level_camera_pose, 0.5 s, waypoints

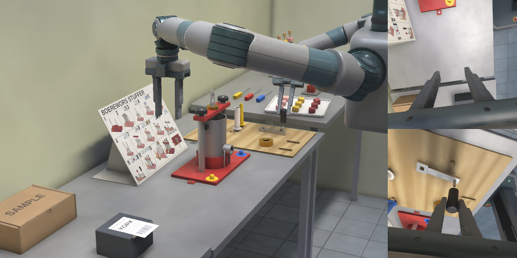R 370 784 2516, -17 86 -47, 94 0 -34, 27. L -80 570 1826, 0 100 0, 89 0 -46, 57. Camera 884, 0 32 95, 100 0 0
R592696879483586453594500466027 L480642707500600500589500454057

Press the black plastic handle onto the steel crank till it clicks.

R593698879483587453594500466017 L480642706500600500589500454057
